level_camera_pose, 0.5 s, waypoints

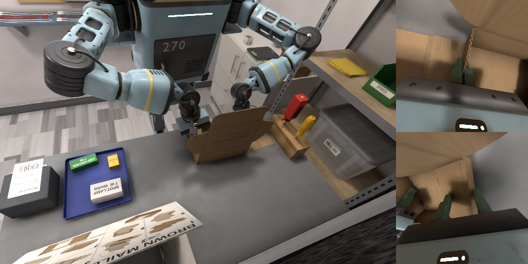R 70 604 469, 28 96 -7, -90 24 -36, 50. L 268 651 521, 19 84 -51, -94 0 -35, 3. Base. Camera 673, 9 76 64, 99 -12 0
R518651367528596493410524464050 L567663380519584449406500465003 B500500500

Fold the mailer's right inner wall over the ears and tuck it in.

R518655366509592462406495466034 L567663380519583448406499465000
